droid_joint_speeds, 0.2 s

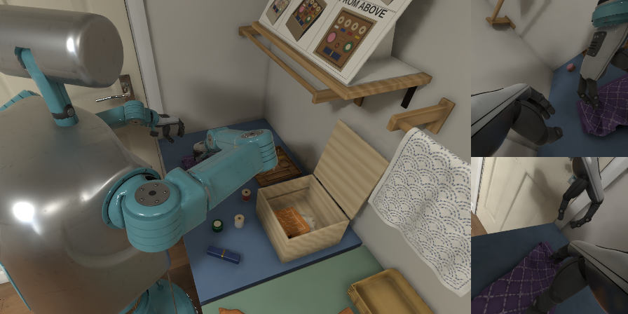R joints 91 5 -117 74 97 -24 -10, 496 80 33, 0 0 -100, 27 96 0, 96, tips 15 -9 124, 22 104 125, 4 103 125. L joints 27 45 -34 126 16 -75 47, 493 221 105, 18 -2 -98, -98 6 -18, 28, tips 15 -25 124, 21 -68 125, 4 -68 125. Torso joints 277. Base. Camera -71 -524 807, 59 46 -67, 62 -78 2

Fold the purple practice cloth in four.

[0.06, 0.02, 0.01, 0.07, -0.02, -0.02, 0.06, 0.00, 0.000, 0.000, 0.000, 0.000, 0.000, 0.000, 0.000, 0.000, 0.005, 0.00, 0.00, 0.00, 0.00, 0.00, 0.00, 0.00, 0.71, 0.000, 0.000, 0.000, 0.000, 0.000, 0.000, 0.000, 0.000, 0.000, 0.000, 0.000, 0.000, 0.00]
